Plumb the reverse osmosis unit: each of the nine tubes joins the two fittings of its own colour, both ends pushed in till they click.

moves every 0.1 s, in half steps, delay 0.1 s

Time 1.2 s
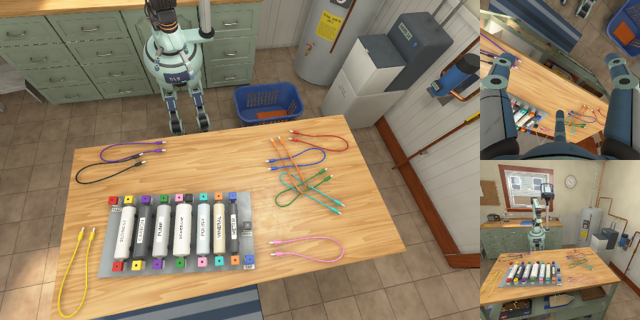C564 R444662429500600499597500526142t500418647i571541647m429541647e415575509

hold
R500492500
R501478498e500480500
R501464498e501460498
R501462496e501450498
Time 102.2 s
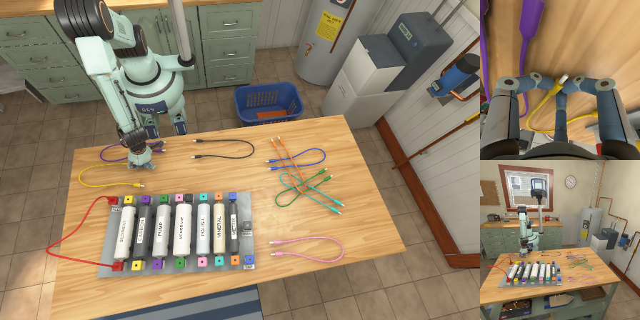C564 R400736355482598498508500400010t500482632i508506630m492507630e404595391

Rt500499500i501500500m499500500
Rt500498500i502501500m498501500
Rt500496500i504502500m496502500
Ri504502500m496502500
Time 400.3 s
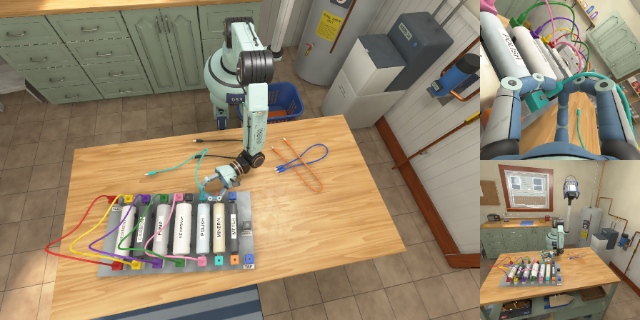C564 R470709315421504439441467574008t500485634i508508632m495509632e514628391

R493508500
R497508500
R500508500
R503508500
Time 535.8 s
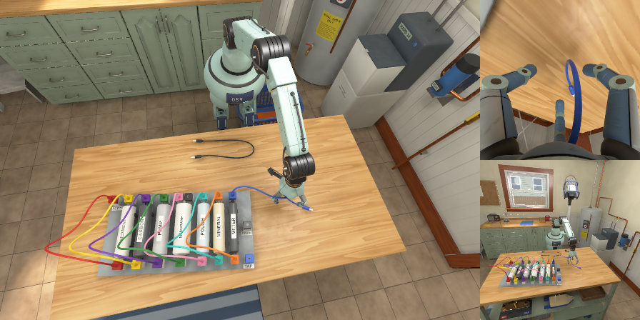C564 R555716314510599491592495539081t500451646i542524647m458524646e525621397

hold
hold
hold
R494506525500524500500t500490500i509506500m491506500
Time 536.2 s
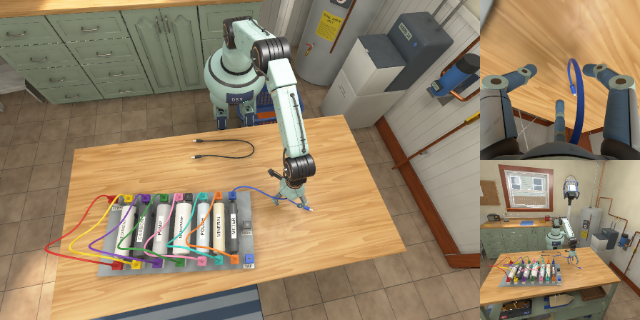C564 R555716313510599491592495539081t500451646i542524647m458524646e525622397

R488512553500548500500t500483500i514509500m485509500
R487512568500558500500t500486500
R487512568499558502500
R487508568500558503500
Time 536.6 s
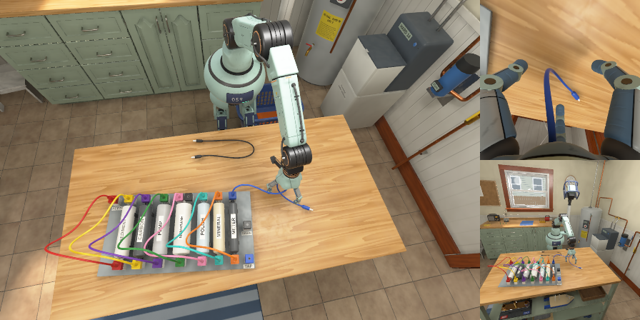C564 R552718324507599488600494507111t500436647i555532647m445532647e525612402

R488506570502558501500
R490504570502556501500i501500500
R490500570502556501500
R491496566500552500500
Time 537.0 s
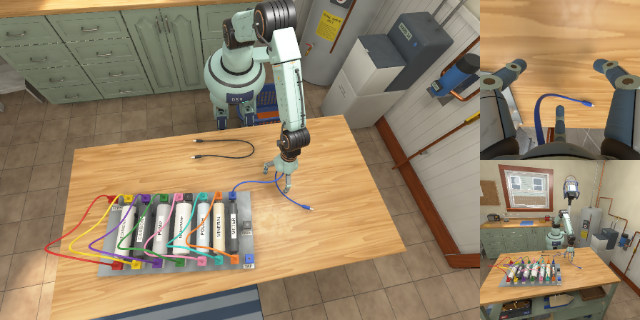C564 R549720339500599486593495464114t500435647i556532647m443533647e526602409

R493488560500546500500
R498474550502534501500
R501458538502520501500
R506446529502510501500
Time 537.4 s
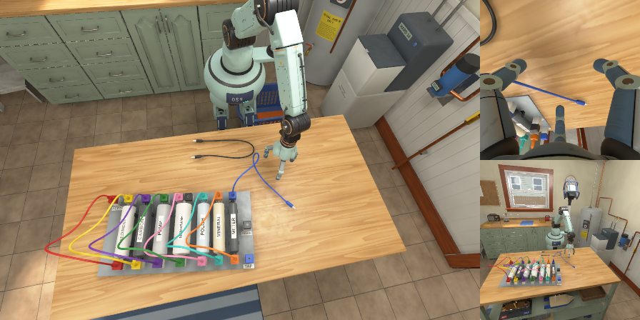C564 R548716351497599486578494438114t500435647i556532647m443533647e526594417

R508440526
R508440523503504500500
R509438522
R509438522500502500500
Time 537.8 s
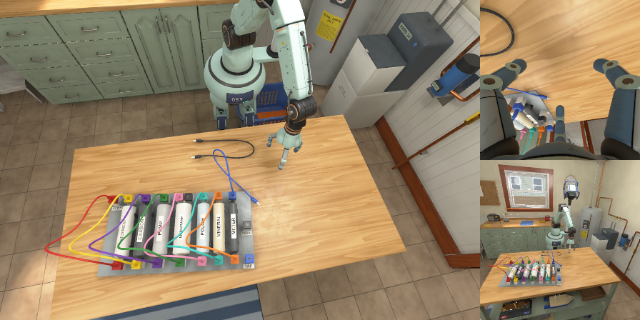C564 R550703357496599487576495435114t500435647i556532647m443533647e524586425

R508440523500502500500
R506446522
R507454518500502500500
R504470511
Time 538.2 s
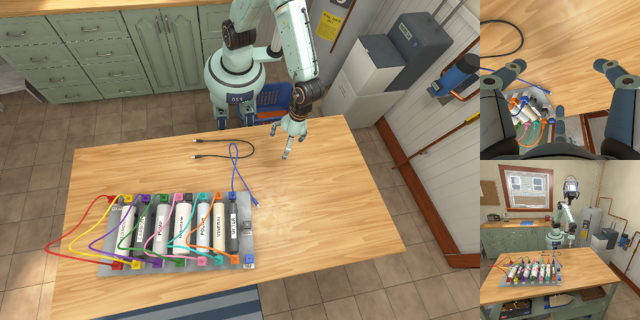C564 R551689362496599487575494434114t500435647i556532647m443533647e521579436

R502486504
R502494501
R502494501
hold
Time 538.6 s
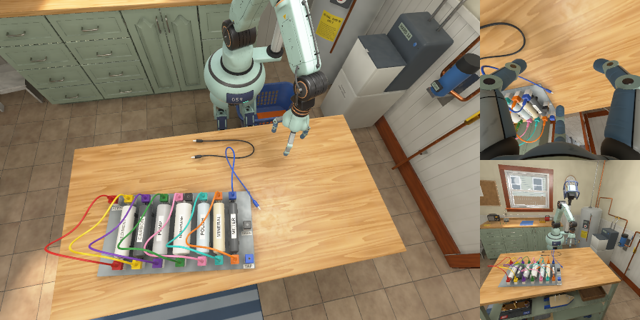C564 R552687363496599487575494434114t500435647i556532647m443533647e521578437

hold
R500500500
hold
hold
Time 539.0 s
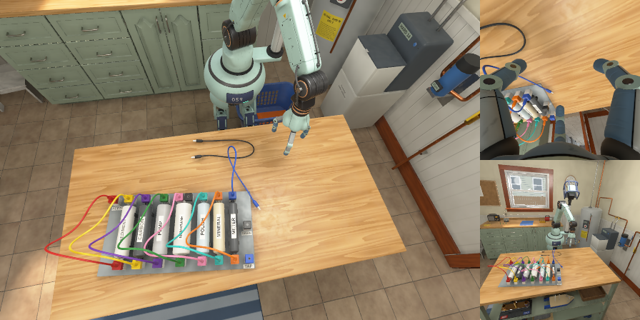C564 R552686363496599487575494434114t500435647i556532647m443533647e520578437

hold
hold
hold
hold
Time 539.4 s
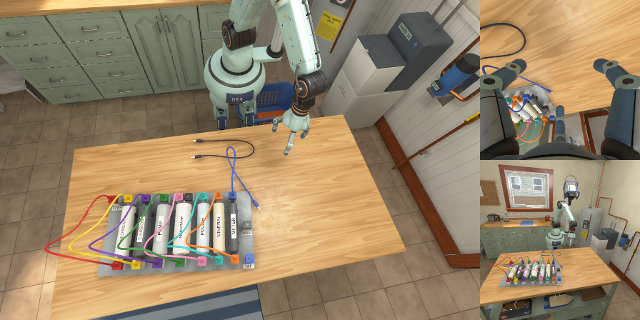C564 R552686363496599487575494434114t500435647i556532647m443533647e520578437

hold
R494508488500490503500t500512500i490494500m510494500
R487516473501480506500
R483526460502470507500t500510500i490494500m510494500
R480530453501462508500t500504500i490494500m510494500
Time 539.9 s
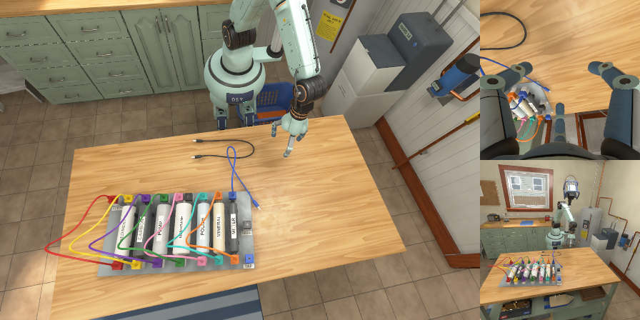C564 R550690358494599487583498444092t500446647i547527647m453527647e521581433

R478532449501458508500t500503500i490494498m510494498
R476532448501458508500t500504500i490494495m510494495
R478530449500460507500t500507500i490494490m510494491
R478532449498458509500t500511495i489494488m512493488
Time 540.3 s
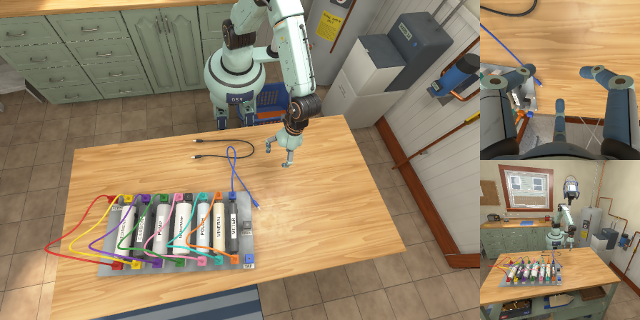C564 R545696348492599486595503469072t500450647i536520643m464521643e522585426

R478532449498458509500t500512492i490495491m510494491
R477532451501460508500t500511488i490495495m509495495
R477532453501462508500t500512491i491495499m508495499
R478534456500462507500t500509494i495497500m505497500
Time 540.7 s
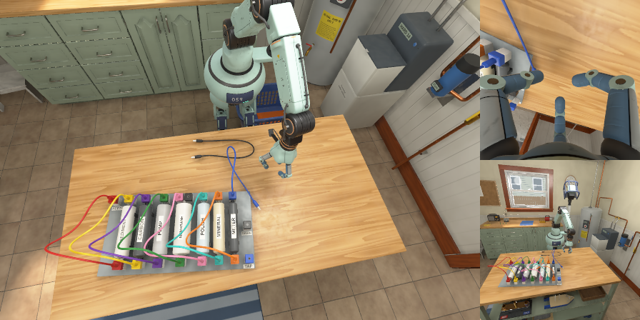C564 R541703337491598485600509499043t500465636i523514633m476514633e522592417

R480536463500464507500t500507498i497498500m504498500
R481536469500468507500t500505499
R481536469500468507500t500504500
R483536473500468507500t500504500
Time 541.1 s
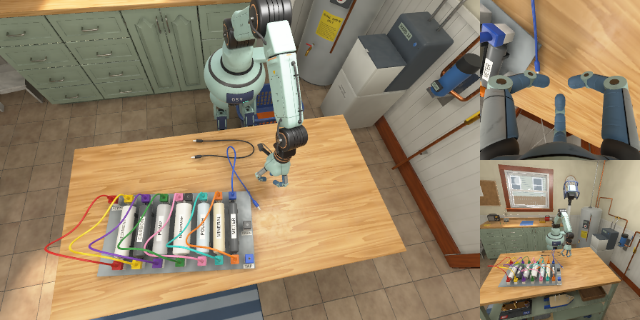C564 R536711328489598482595515528029t500475633i519511633m481511633e522601409

R483538473500466507500t500503500
R483536475500466507500
R487528480499472504500t500501500
R491518488500482503500
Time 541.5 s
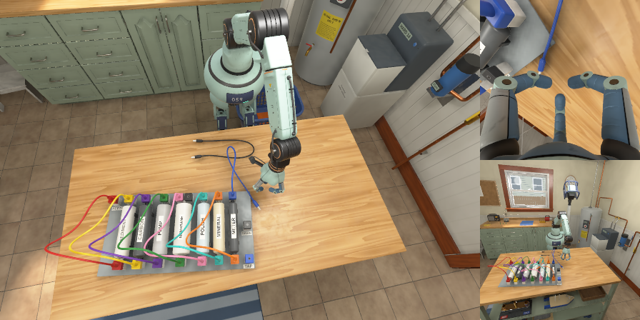C564 R532719323489597479584520550027t500478633i519511633m481511633e521607404

R495510494500490503500
R498506496499496502500
hold
R498500499500498500500
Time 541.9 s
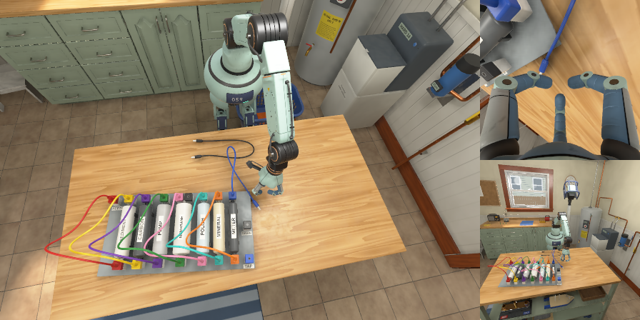C564 R532720322489597479582521554027t500478633i519511633m481511633e521608403

hold
R500500500
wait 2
R480516473503500492500
R462534447505498486500
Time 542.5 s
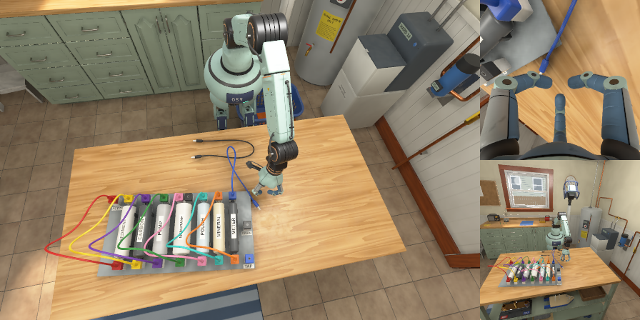C564 R532720322489597479581521554027t500478633i519511633m481511633e521608403

R464548451507498488500
R480548470503498492500
R492534487
R498514496
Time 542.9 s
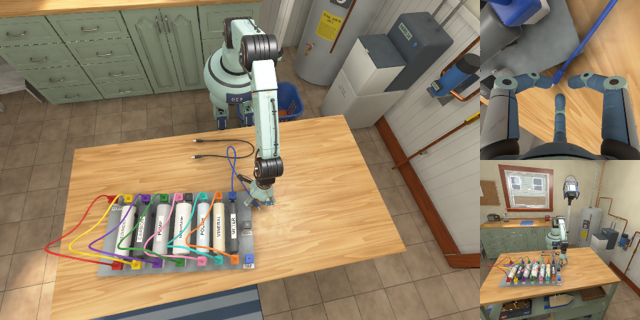C564 R525729313497599483582512556027t500478633i519511633m482511633e516619395

hold
hold
hold
hold
R500504500502502501500
